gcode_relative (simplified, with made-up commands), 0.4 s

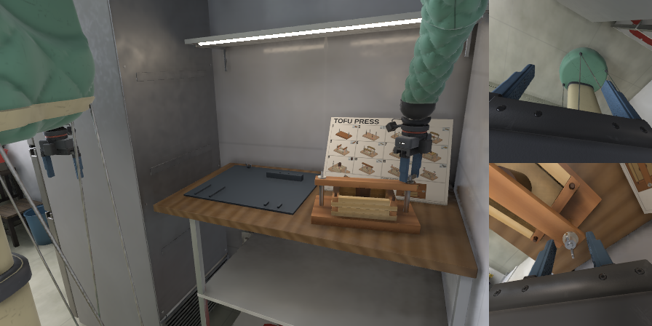R 532 -856 946, 1 1 -100, 75 -66 0, 50. L 366 228 965, 0 0 -100, 0 -100 0, 110. Base. Camera -425 -631 1265, 92 27 -28, 26 -96 -5

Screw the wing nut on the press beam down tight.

T1 G91 G1 X-40.6 Y0.2 Z7.1 A-0.4 B0.3 C0.0 S49.9
T2 G91 G1 X-0.5 Y0.0 Z0.2
